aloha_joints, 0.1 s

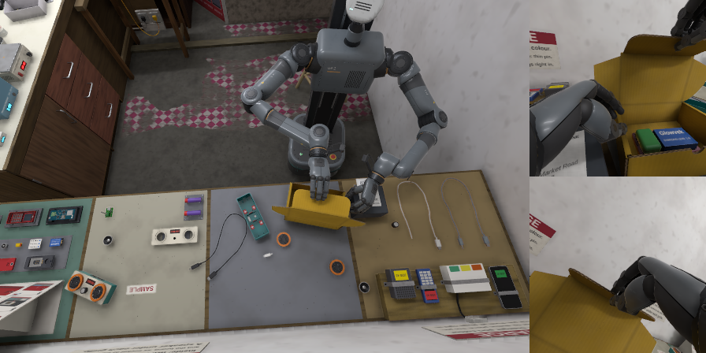R joints 68 56 -61 104 1 -60 88, 728 -97 250, 76 6 -65, 65 -4 76, 0, tips 16 37 123, 24 51 123, 6 53 125, -13 52 120. L joints 50 49 -38 88 -125 33 -123, 699 32 101, 31 -67 -68, -94 -10 -33, 17, tips 17 -30 123, 25 -63 125, 6 -64 124, -14 -64 121. Torso joints 524. Base. Camera 1002 -239 1097, -36 -7 -93, -11 99 -3
[0.874, 0.856, -0.667, 1.537, -2.180, 0.578, -2.139, 0.17, 0.017, -0.030, 0.123, 0.025, -0.063, 0.125, 0.006, -0.064, 0.124, -0.014, -0.064, 0.121, 1.180, 0.978, -1.059, 1.823, 0.019, -1.039, 1.537, 0.00, 0.016, 0.037, 0.123, 0.024, 0.051, 0.123, 0.006, 0.053, 0.125, -0.013, 0.052, 0.120, 0.524, 0.000, 0.000, 0.000]

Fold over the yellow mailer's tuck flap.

[0.874, 0.851, -0.674, 1.524, -2.180, 0.575, -2.148, 0.26, 0.011, -0.021, 0.124, 0.025, -0.064, 0.125, 0.006, -0.064, 0.124, -0.015, -0.064, 0.121, 1.133, 1.029, -1.052, 1.978, 0.026, -1.138, 1.557, 0.00, 0.021, 0.064, 0.111, 0.023, 0.041, 0.118, 0.006, 0.042, 0.120, -0.013, 0.048, 0.119, 0.523, 0.000, 0.000, 0.000]
